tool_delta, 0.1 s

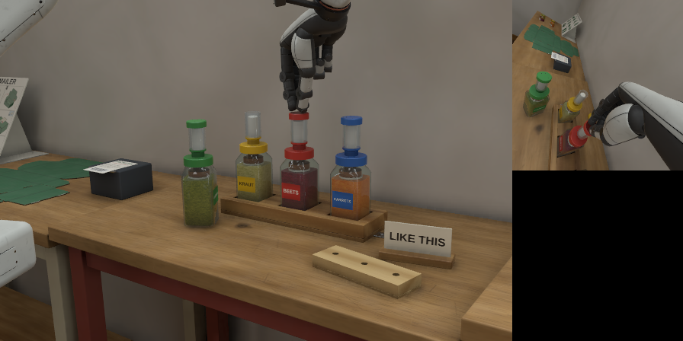R 82 148 1157, -2 100 8, -32 -9 94, 0, tips 21 57 177, 34 74 178, 9 74 178, -14 57 94, -31 55 85. Base. Camera 393, -1 24 97, 100 3 0

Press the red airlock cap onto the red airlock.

R500499508t501509497i499495498m499495497r500500496l501501496 B500500500
